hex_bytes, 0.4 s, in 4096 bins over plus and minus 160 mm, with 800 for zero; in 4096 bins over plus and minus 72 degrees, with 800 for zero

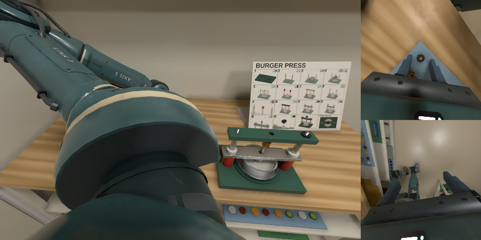R 350 221 -269, 0 100 0, 30 0 -95, 110. L -53 430 377, 9 98 -18, -90 0 -44, 44. Base. Head 72 39. Camera 483, 0 63 77, 100 0 0

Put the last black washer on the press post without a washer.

8008008008008008000007C180190D7FD8077FF9A1800800800800800
